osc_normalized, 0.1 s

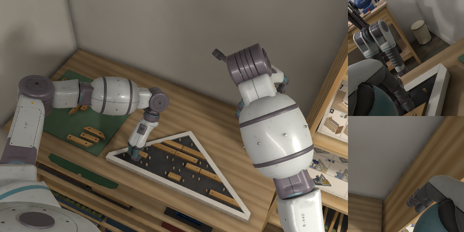R 716 60 569, 0 0 -100, 100 0 0, 119, tips 21 -14 152, 30 130 154, 6 130 155. L 539 426 41, 0 1 -100, 90 44 0, 19, tips 21 -38 153, 33 -76 155, 10 -77 154. Base. Camera 54 -342 1391, 41 48 -78, 78 -62 3

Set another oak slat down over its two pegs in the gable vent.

[0.000, 0.000, 0.000, 0.000, 0.000, 0.000, -1.00, 0.000, 0.000, 0.000, 0.000, 0.000, 0.000, 0.000, 0.000, 0.000, 0.000, 0.000, 0.000, 0.000, 0.000, 0.000, 0.93, 0.001, 0.009, 0.003, 0.000, 0.000, 0.000, 0.000, 0.000, 0.000, 0.000, 0.000, 0.000]
